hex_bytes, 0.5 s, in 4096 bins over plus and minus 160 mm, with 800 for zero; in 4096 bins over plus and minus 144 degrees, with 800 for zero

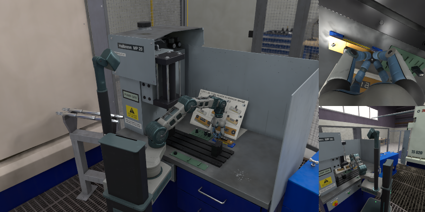R 389 1000 1630, 0 100 0, -43 -1 90, 17, tips 0 -16 156, 17 0 156, 0 20 157, -18 0 156. Base. Camera 1034, -2 42 91, 100 4 0

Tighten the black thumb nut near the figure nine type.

8057F77F88067FEB0BFFF8008237E57EC80D7E98007D97D981D80D7D77FE800802
